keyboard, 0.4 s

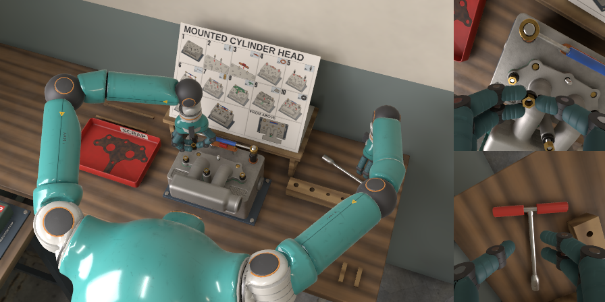R 400 1435 946, 0 100 -1, -69 -1 -73, 31, tips 0 -26 146, 12 21 147, -12 22 147. L -119 1325 952, 0 100 0, 100 0 5, 9, tips 0 15 130, 12 -12 131, -12 -12 131. Base. Camera 1531, -2 82 58, 100 2 0

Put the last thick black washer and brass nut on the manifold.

R> x15 thumb 0 15 -2 index 0 -6 -1 middle 0 -5 -1 L> d53 r1 w4 e26 x9
